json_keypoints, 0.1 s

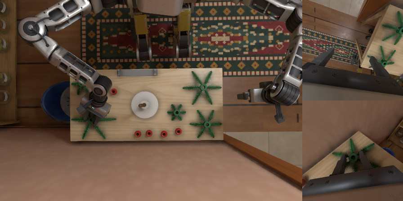R 528 -346 850, 61 -42 -67, -57 -82 0, 40. L 476 318 923, 0 0 -100, 0 -100 0, 110. Camera 478 -62 1836, -1 -2 -100, 7 100 -3
{"right": {"points": [455.1, -295.5, 930.4, 545.4, -321.6, 850.0, 511.5, -370.8, 850.2]}, "left": {"points": [476.3, 318.1, 1042.6, 476.3, 253.0, 922.6, 476.3, 383.0, 922.6]}}

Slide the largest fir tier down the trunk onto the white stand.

{"right": {"points": [455.5, -294.5, 929.7, 545.5, -321.1, 849.2, 511.3, -370.2, 849.5]}, "left": {"points": [476.3, 318.1, 1042.5, 476.4, 253.0, 922.6, 476.4, 383.0, 922.5]}}
